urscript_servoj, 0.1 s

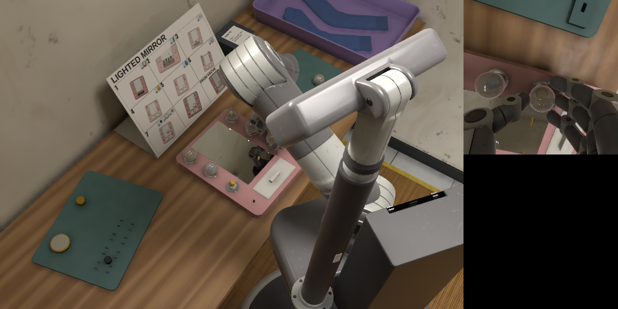R joints -51 41 -56 125 41 50 79, 492 24 67, 0 0 -100, -70 -72 0, 35, tips 0 -28 175, 30 22 177, 0 30 178, -30 21 176. Torso joints 734. Base. Camera -357 431 1270, 55 -18 -81, -31 -95 0
servoj([-0.8850, 0.7213, -0.9745, 2.1778, 0.7076, 0.8685, 1.3813])
rq_move(197)
set_thumb([0.000, -0.028, 0.175])
set_index([0.030, 0.022, 0.177])
set_middle([0.000, 0.030, 0.178])
set_ring([-0.030, 0.021, 0.176])
set_torso([0.734])
set_base([0.000, 0.000, 0.0000])

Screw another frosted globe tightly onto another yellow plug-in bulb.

servoj([-0.9634, 0.8130, -1.0812, 2.1777, 0.7910, 0.9667, 1.7684])
rq_move(221)
set_thumb([0.000, -0.021, 0.173])
set_middle([0.000, 0.020, 0.176])
